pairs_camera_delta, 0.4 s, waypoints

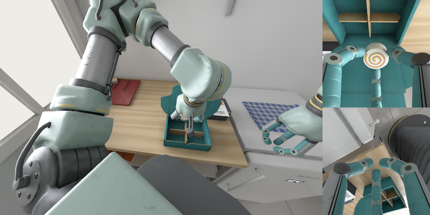R 368 116 347, 1 73 69, -92 28 -28, 14, tips 0 -15 146, 13 8 147, -13 8 147. L 100 25 439, 6 34 94, -91 40 -9, 44, tips 0 30 146, 27 -15 147, -25 -15 146. Base. Head 36 44. Camera 1332, 0 -72 -70

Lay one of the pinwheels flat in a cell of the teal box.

R: position x=+0 y=+0 z=+0 rotation rx=-0.5 ry=-0.2 rz=-0.4 grip=+1 thumb thumb_x=+0 thumb_y=+0 thumb_z=+0 index index_x=+0 index_y=-1 index_z=+0 middle middle_x=+0 middle_y=+0 middle_z=+0 | L: position x=+64 y=+41 z=+40 rotation rx=+0.1 ry=+0.5 rz=-0.1 grip=-15 thumb thumb_x=+0 thumb_y=-3 thumb_z=-1 index index_x=-4 index_y=+2 index_z=-1 middle middle_x=+4 middle_y=+2 middle_z=-2 | base forward=+0 left=+0 turn_left=+0.0 | head pan=-0.8 tilt=+0.2
